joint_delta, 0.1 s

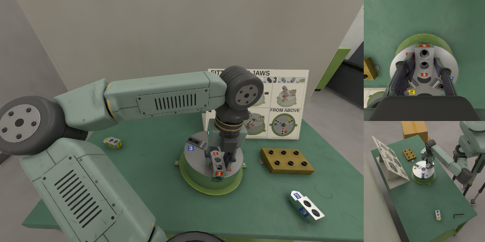R joints -71 113 60 132 53 94 -81, 514 -28 121, 0 1 -100, -20 98 1, 46. Torso joints 564. Base. Camera 239 20 485, 76 18 -63, 23 -97 0

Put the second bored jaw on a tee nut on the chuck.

R500503494495494505501500 B500500500
